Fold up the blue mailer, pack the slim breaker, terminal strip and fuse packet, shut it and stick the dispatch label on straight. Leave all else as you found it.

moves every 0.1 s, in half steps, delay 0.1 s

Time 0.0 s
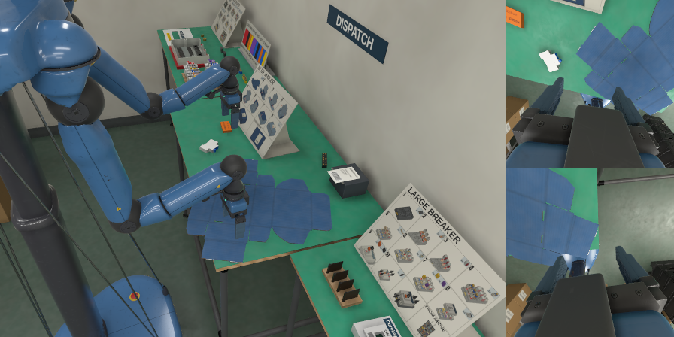C538 R496730468500600500542500409094e425695440 L485711592500600500542500409094e418678558

hold
B500501498
B500502491
B500504483
B501507474
B501510466
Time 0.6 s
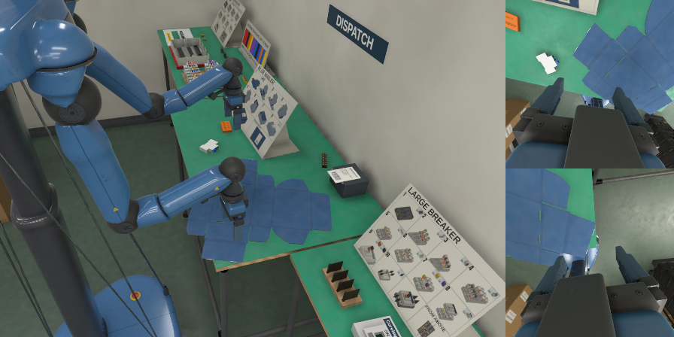C538 R495730464500600500539500408094e423695440 L489711589500600500539500408094e419678558

B501511458
B501513452
B502515445
B502517439
B502517433
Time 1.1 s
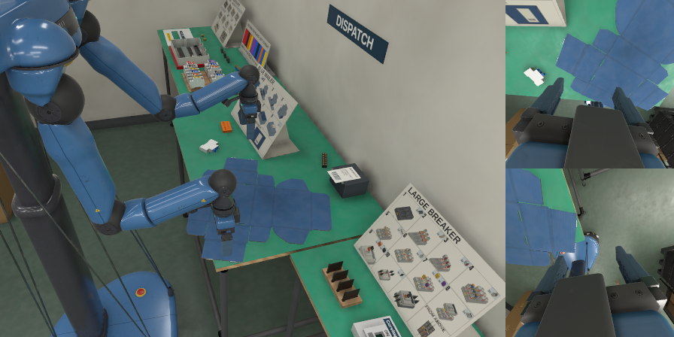C538 R489730449500600500521500402094e414695438 L506711573500600500521500402094e430678555

L500500500 B502518429
B503520425
B503521423
B503521421
B503521420
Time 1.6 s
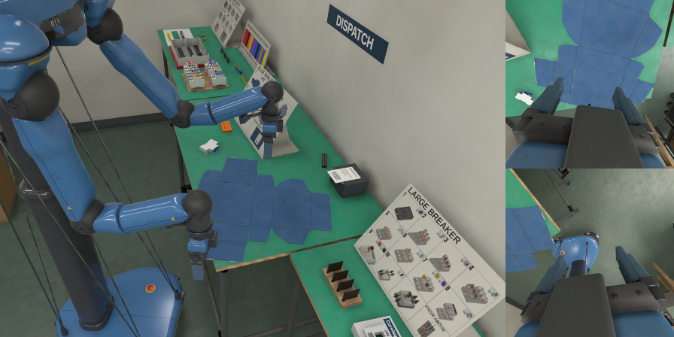C538 R476730430500600500496500400094e400695439 L523711545500600500496500400094e448678547

B503521420
B502521421
B502520422
B503520425
B503519429
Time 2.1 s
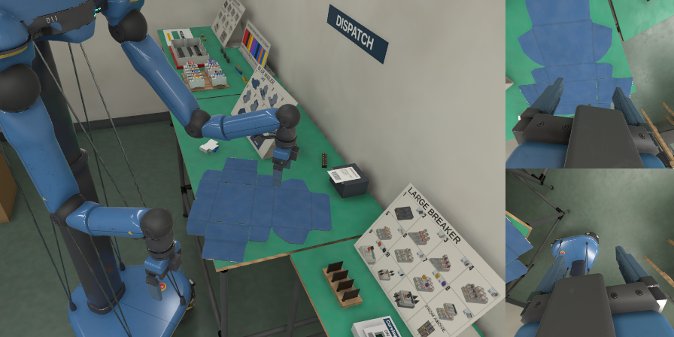C538 R452730411500600500463500407094e384695444 L535711504500600500463500407094e463678532

B502518434
B502516438
B502514444
B501513451
B500511459
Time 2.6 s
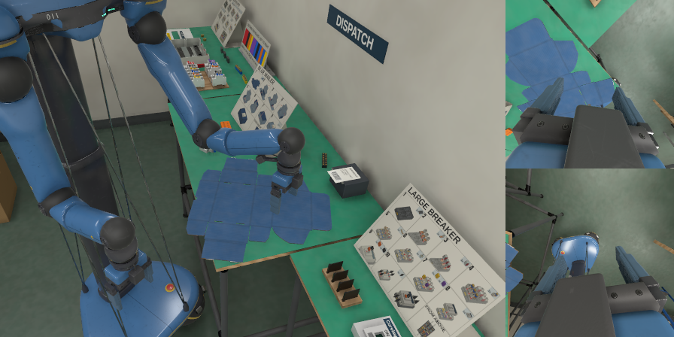C538 R432730403500600500441500419094e373695451 L535711474500600500442500419094e471678517

B501509466
B501507474
B500505482
B500502491
hold
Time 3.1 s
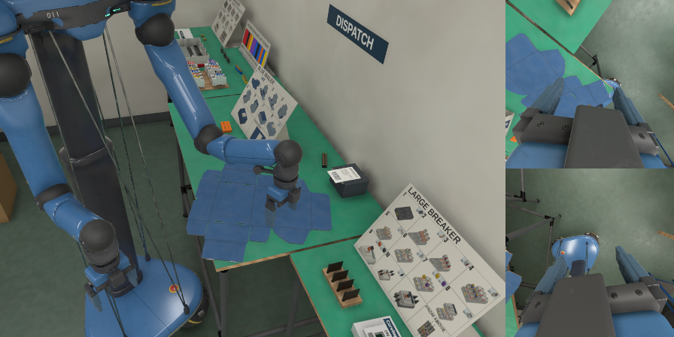C538 R422730402500600500433500426094e369695456 L532711461500600500433500425094e474678510

hold
hold
hold
hold
L536504530499486496481
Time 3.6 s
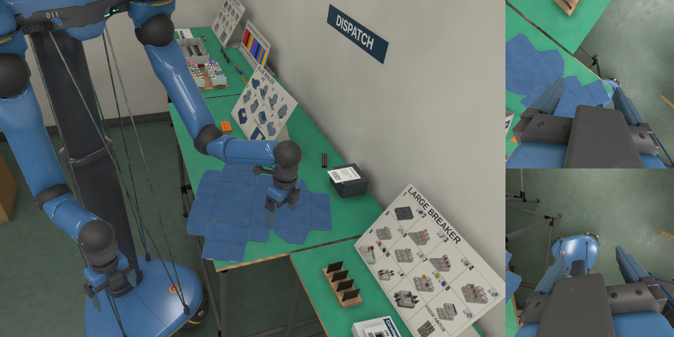C538 R422730401500600500433500426094e369695456 L532711460500600500433500425094e474678509

L571510557499470491500
L582512569500464489500
L579510570500464489500
L577508571500466489500
L574508574500468487500
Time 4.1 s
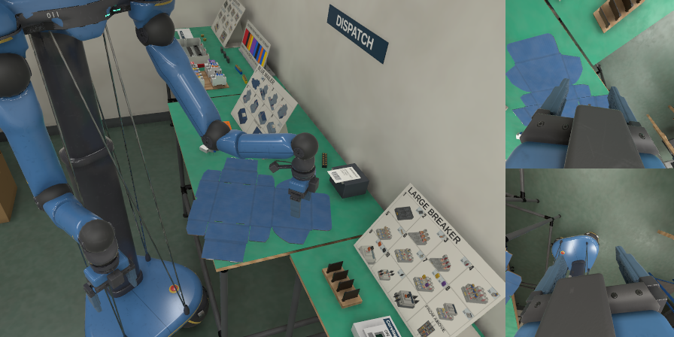C538 R422730401500600500433500426094e369695456 L549714474507600500454504411075e479677515

L568508577500468487500
L565506580500468487500
L562506583500468487500
L559508586502468488500
L553508591501468490500
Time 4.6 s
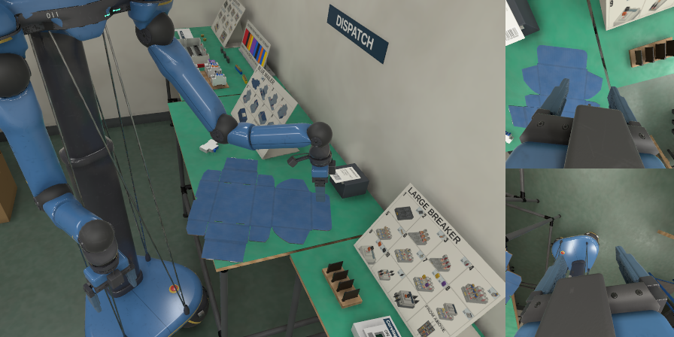C538 R422730401500600500433500426094e369695456 L568716496517598504484507401075e485676523

L551506592501470490500
L545504594502470488500
L543504596502470488500
L538504596502472488500
L535504599502472488500
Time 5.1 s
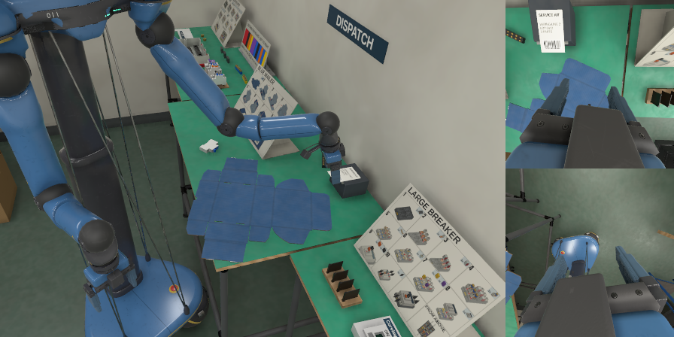C538 R422730401500600500433500426094e369695456 L581718522525596512515508401075e490675532

L531504600502472488500
L528504601502472488500
L521504603502474488500
L517502603503474491500
L514502605503474491500
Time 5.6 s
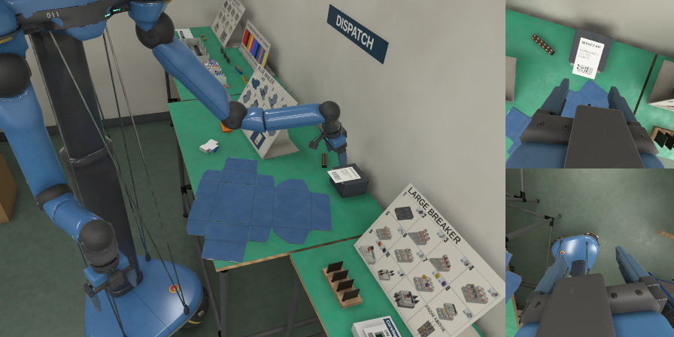C538 R422730401500600500433500426094e369695456 L590719553531593522544507410075e492674542

L512502604504474489500
L506502604504474489500
L502500604504474489500
L497500605504476489500
L495500604504476489500
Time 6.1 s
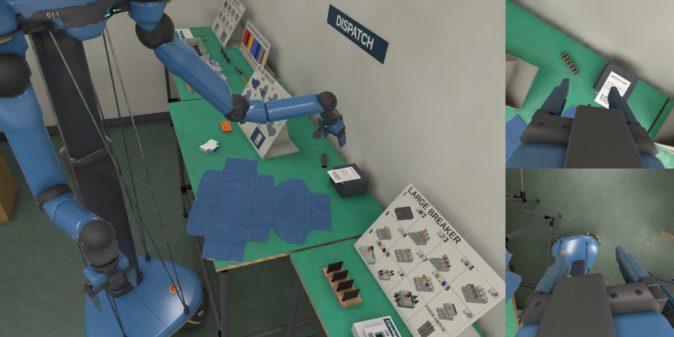C538 R422730401500600500433500426094e369695456 L592720583533588533565504424075e493672552

L493500597503478491500
L492500582503480492500
L495500556502486494500
L498500531501494496500
L500498513
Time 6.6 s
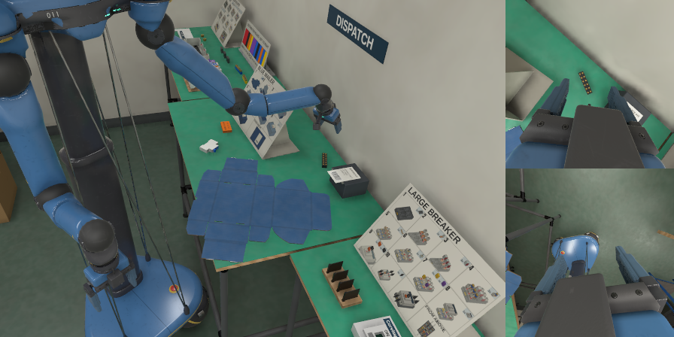C538 R422730401500600500433500426094e369695456 L590721604533585540577500437075e493671560

hold
hold
hold
L498500499500498500500
R500506500e500506500 L498506499e501508498
R500518500e500520500 L500518500e500520500
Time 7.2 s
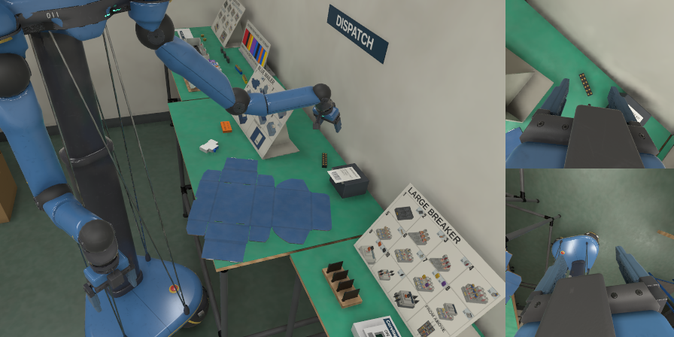C538 R422730401500600500433500426094e369695456 L590720605533585541578500437075e493671561

R500532500e500532500 L500532500e500532500
R500542500e499538502 L500542500e500540500
R500550500e497542503 L500550500e500542500
R500548500e497542501 L500550500e500542500
R500542500e500542500 L500542500e500542500
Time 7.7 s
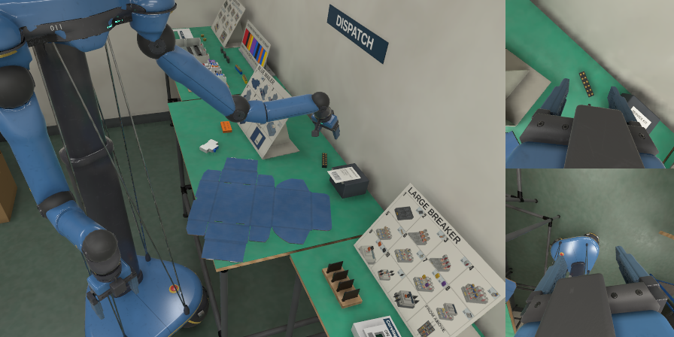C538 R422740401500600500433500426094e369703456 L590730605533585541578500437075e493679561

R500542500e500542500 L500540500e500542500
R498542499e500542500 L500540500e500542500
R498540499e500542500 L500538500e500542500
R500540500e500542500 L500540500e500542500
R500542500e500542500 L500542500e500542500
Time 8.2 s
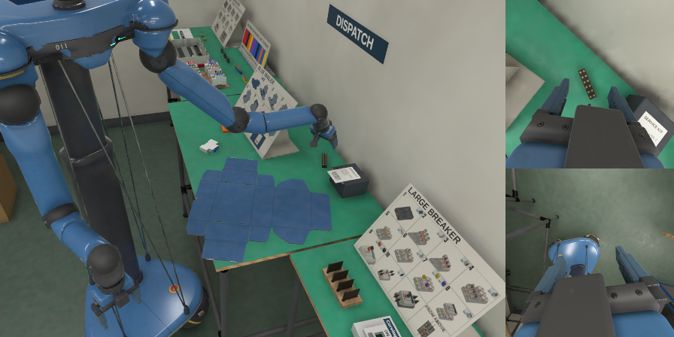C538 R422752401500600500433500426094e368715456 L590742605533585541578500437075e493691561

R499540502e500542500 L500540500e500542500
R499540502e500542500 L500540500e500542500
R500540500e500542500 L500540500e500542500
R500534500e503542499 L500534500e498542499
R500520500e503534497 L500520500e498536499
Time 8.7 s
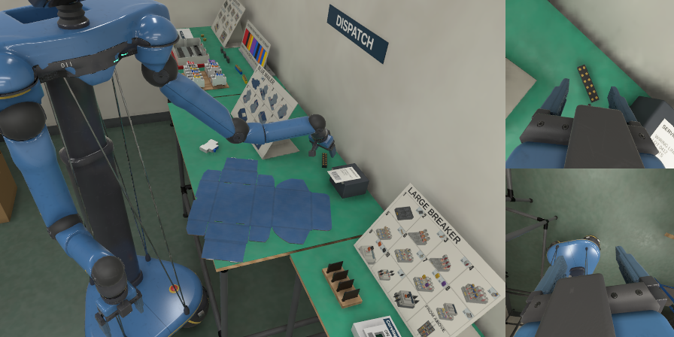C538 R422764401500600500433500426094e368727457 L590754605533585541578500437075e493703561

R500508500 L500508500
hold
hold
hold
hold
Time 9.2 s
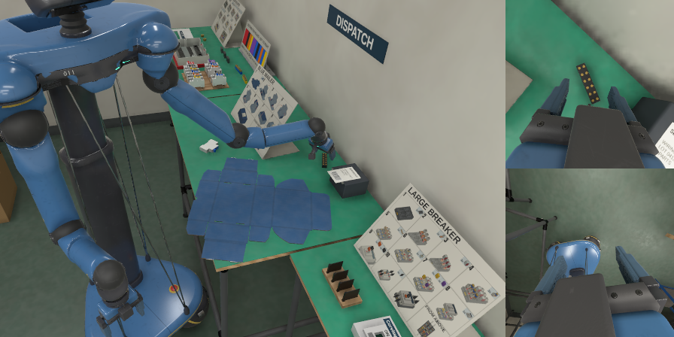C538 R422767401500600500433500426094e369731456 L590757605533585541578500437075e493707561

L501520504
L503540510
L506538513
L508528513
L509522512
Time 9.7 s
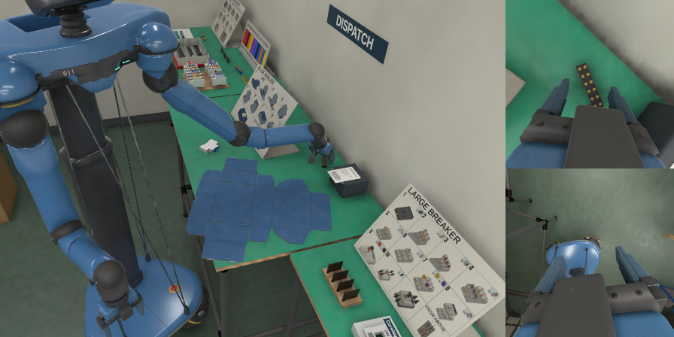C538 R422767401500600500433500426094e369731456 L591764607533585541578500437075e495705562

L507522509
L504512506
hold
L499502502502500501500
hold
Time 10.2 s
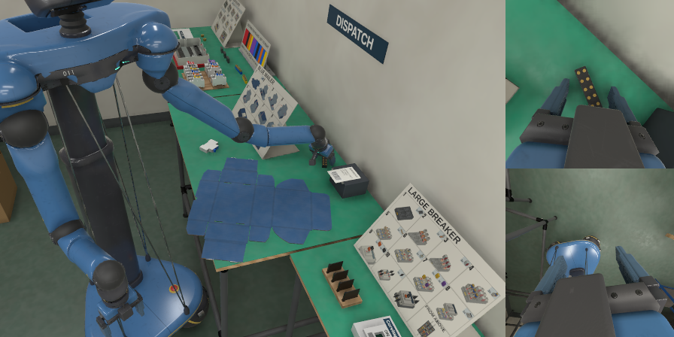C538 R422767401500600500433500426094e369731456 L593767609533585541578500437075e498702563

L500502500
L500502500500500500460
L500502500500500500460
L500502500500500500460
hold
hold
